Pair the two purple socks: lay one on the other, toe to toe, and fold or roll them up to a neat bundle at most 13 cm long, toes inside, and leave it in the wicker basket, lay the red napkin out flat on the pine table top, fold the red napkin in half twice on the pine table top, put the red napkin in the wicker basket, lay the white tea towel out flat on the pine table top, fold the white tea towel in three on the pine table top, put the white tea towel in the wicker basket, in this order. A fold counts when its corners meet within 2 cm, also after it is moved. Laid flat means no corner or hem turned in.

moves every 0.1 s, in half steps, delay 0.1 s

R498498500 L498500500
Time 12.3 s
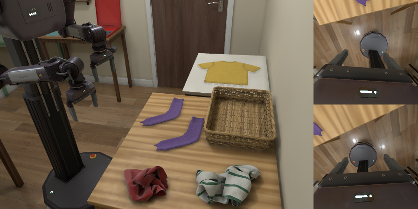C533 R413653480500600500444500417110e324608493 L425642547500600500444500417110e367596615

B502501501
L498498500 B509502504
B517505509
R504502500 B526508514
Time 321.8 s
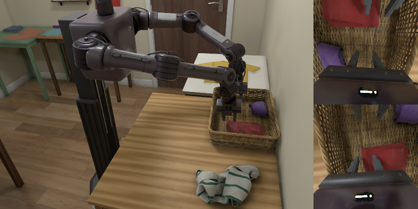C533 R578695505516595526595492470040e502597463 L591693531500599487405504530040e538592584

hold
hold
L496498500
hold
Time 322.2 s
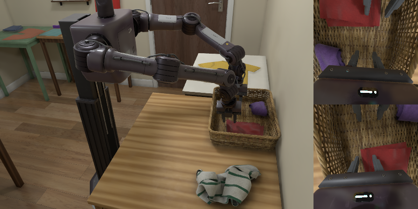C533 R578696506516595526595492470040e502599463 L591695531500599487405504530040e538594584

hold
R496502504508500499500
R497506510514500501497
R497512508514500502500
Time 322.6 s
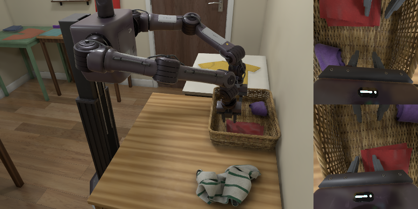C533 R578697506516594529595494470040e502600463 L591695531500599487405504530040e538594584

R497514508512498501500
R498512504
R498508500502500500491
hold
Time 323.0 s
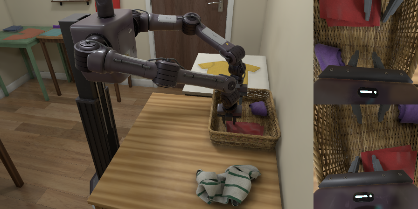C533 R579700508515592536595496470030e501603464 L591695531500599487405504530040e538594584

R498498498500500500490
R502498496
R502498496500500500491
R500498498
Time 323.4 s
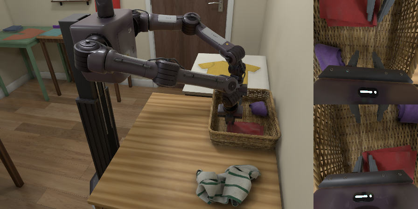C533 R580701508514592536595497470011e501604466 L591695531500599487405504530040e538594584

R500498498500500500495
R500498496
R498504496
R498502498
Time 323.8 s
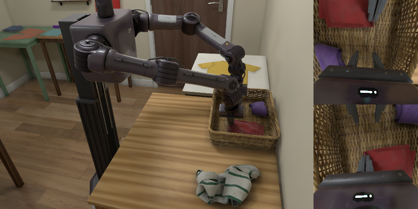C533 R581700507514592536595497470002e501604468 L591695531500599487405504530040e538594584

R496500498
R494492497
R491480495
R491472493
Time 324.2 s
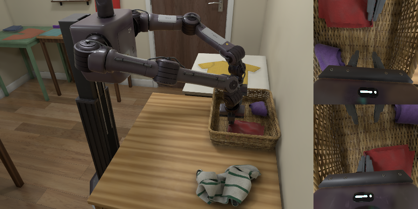C533 R581699507514592536595497470002e502604469 L591695531500599487405504530040e538594584

R493468493
R493474495
R494482497
R494490497
